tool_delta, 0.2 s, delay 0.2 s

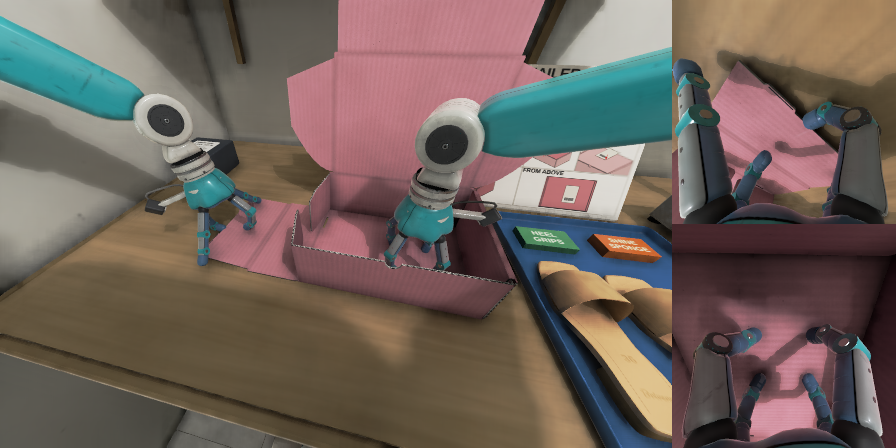R 132 307 262, 0 100 0, -84 0 -54, 67, tips 0 -40 123, 40 0 123, 0 40 123, -40 0 123. L -202 311 337, 27 96 -7, -93 28 23, 49, tips 0 34 112, 95 0 109, 0 -28 111, -94 0 111. Base. Head 12 41. Camera 322, 0 66 75, 100 0 0

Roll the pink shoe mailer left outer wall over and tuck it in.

R501501516500500500501t500500500i491500501m500500501r489500502 L499457475514500500492t500491498i502500498m500500500r497500497 B500500500
